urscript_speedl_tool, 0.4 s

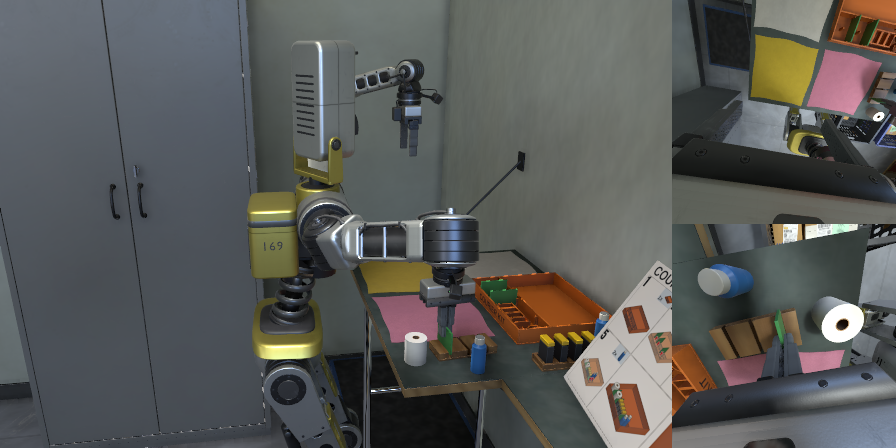R 235 615 1110, 0 100 0, -97 0 -22, 3. L 198 286 1556, 0 100 0, 9 0 -100, 110. Base. Camera 674, 0 31 95, 100 1 0

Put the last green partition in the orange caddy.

speedl(in_tool([-0.005, -0.017, -0.147, 0.00, 0.02, -0.12]), a=5) # right
rq_move(255) # right
speedl(in_tool([0.000, 0.000, 0.000, 0.00, 0.00, 0.00]), a=5) # left
rq_move(0) # left
set_base([0.000, 0.000, 0.000])
